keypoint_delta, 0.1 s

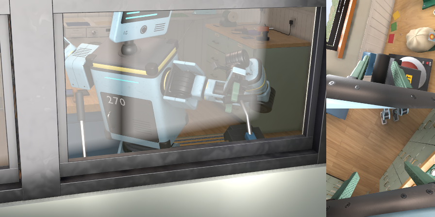R -493 525 2171, 0 100 0, 89 0 -46, 110. L 244 565 1764, -17 54 -82, -19 80 57, 54. Camera 1831, 1 32 95, 100 -2 0

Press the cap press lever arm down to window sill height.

R500500500 L500499501499503502501496497
